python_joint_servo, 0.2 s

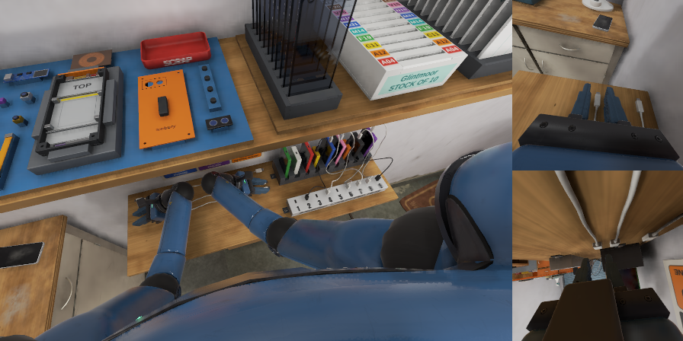R joints -31 21 58 -48 -108 -62, 479 -160 42, 0 -83 -56, 100 0 0, 29. L joints -12 10 71 -58 -95 -76, 480 321 42, 1 86 -50, 100 -1 0, 27. Torso joints 819. Base. Camera 96 -19 839, 50 -14 -86, -27 -96 0
right.servo_j([-0.542, 0.359, 1.012, -0.841, -1.884, -1.083])
right.gripper.move(0.029)
left.servo_j([-0.216, 0.178, 1.231, -1.016, -1.666, -1.324])
left.gripper.move(0.027)
torso.move(0.819)
base.move(0.000, 0.000, 0.000)

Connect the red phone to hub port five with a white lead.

right.servo_j([-0.542, 0.364, 0.999, -0.840, -1.879, -1.078])
right.gripper.move(0.023)
left.servo_j([-0.214, 0.188, 1.210, -1.014, -1.666, -1.311])
left.gripper.move(0.019)
